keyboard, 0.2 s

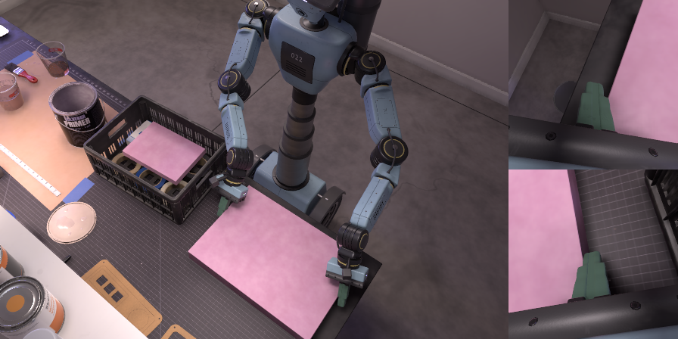R -76 1253 729, -29 83 -47, -80 5 59, 0. L 297 1251 428, -8 77 -63, -86 27 43, 0. Camera 1294, 2 81 59, 100 -3 0

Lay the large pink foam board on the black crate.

R> d2 r16 s2 L> a2 r16 w1
